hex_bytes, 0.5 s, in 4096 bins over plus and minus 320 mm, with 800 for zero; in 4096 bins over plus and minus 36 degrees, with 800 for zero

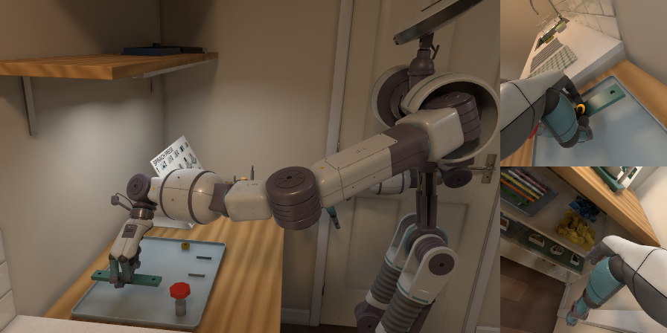R 358 802 1594, 10 99 5, -97 8 23, 119, tips 21 -14 152, 30 130 154, 6 130 155. L -315 633 892, 2 100 0, 14 0 99, 13, tips 24 -34 133, 26 -81 135, 8 -55 81. Base. Camera 1555, 1 31 95, 100 -3 0

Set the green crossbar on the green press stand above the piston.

800800800800800800000800800800800800800800800800725B2272980380BCA1FFF8008008008008008008007F97FE800800800
